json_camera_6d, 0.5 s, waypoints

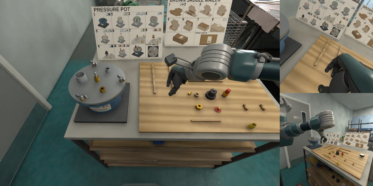R 121 -19 526, -23 68 69, -2 -72 70, 22, tips 15 21 124, 15 73 126, 6 43 74, -10 40 66, -22 39 59. Base. Head 0 52. Camera 540, 0 -62 -79
{"arm": {"position": [0.121, -0.019, 0.526], "rotation": [-0.972, -0.149, -0.181, -0.020, -0.717, 0.697], "gripper": 0.022, "thumb": [0.015, 0.021, 0.124], "index": [0.015, 0.073, 0.126], "middle": [0.006, 0.043, 0.074], "ring": [-0.010, 0.040, 0.066], "little": [-0.022, 0.039, 0.059]}, "base": [0.000, 0.000, 0.000], "head": [0.000, 0.901]}

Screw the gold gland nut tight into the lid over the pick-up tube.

{"arm": {"position": [0.273, 0.039, 0.575], "rotation": [-0.919, -0.312, 0.242, 0.395, -0.719, 0.571], "gripper": 0.022, "thumb": [0.015, 0.020, 0.124], "index": [0.014, 0.073, 0.126], "middle": [0.006, 0.043, 0.074], "ring": [-0.010, 0.040, 0.065], "little": [-0.021, 0.039, 0.059]}, "base": [0.000, 0.000, 0.000], "head": [0.000, 0.901]}
